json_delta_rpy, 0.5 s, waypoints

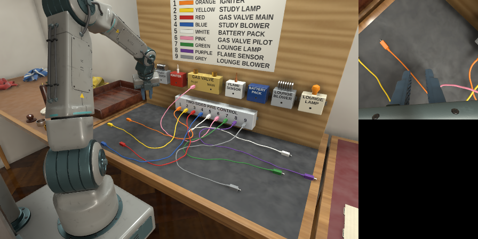R 568 247 161, 26 30 -92, 77 -64 1, 22. Base. Camera -131 -440 528, 72 52 -46, 57 -82 -3

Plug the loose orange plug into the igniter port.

{"arm": {"position": {"x": -18.4, "y": 127.9, "z": -113.8}, "rotation": {"roll": 0.1, "pitch": 0.2, "yaw": 35.1}}, "base": {"forward": -0.1, "left": 0.0, "turn_left": 0.0}}
